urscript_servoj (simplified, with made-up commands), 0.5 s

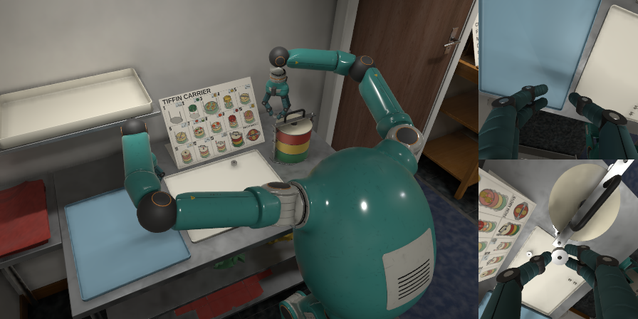R joints 127 49 -80 82 -70 96 26, 531 -71 1040, -1 0 -100, -82 -58 1, 18, tips 0 -17 145, 12 17 146, -12 17 146. L joints 90 112 -61 100 -71 93 -66, 412 497 1006, 0 0 -100, 17 -98 0, 31, tips 0 25 145, 12 -24 146, -12 -24 147. Torso joints 414. Base. Camera -462 655 1844, 66 -37 -65, -50 -87 -1
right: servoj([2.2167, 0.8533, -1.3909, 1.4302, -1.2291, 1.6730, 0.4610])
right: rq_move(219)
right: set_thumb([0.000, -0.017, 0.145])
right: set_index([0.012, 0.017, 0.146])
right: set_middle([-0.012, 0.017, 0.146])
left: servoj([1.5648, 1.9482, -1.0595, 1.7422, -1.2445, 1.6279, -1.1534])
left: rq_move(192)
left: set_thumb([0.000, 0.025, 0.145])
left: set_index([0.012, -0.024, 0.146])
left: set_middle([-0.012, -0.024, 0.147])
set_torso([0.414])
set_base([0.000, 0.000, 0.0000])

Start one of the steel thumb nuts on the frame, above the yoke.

right: servoj([2.1717, 0.8548, -1.4016, 1.4462, -1.2469, 1.6393, 0.4570])
right: rq_move(250)
right: set_thumb([0.000, -0.012, 0.144])
right: set_index([0.012, 0.013, 0.145])
right: set_middle([-0.012, 0.012, 0.145])
left: set_thumb([0.000, 0.024, 0.145])
left: set_index([0.012, -0.023, 0.146])
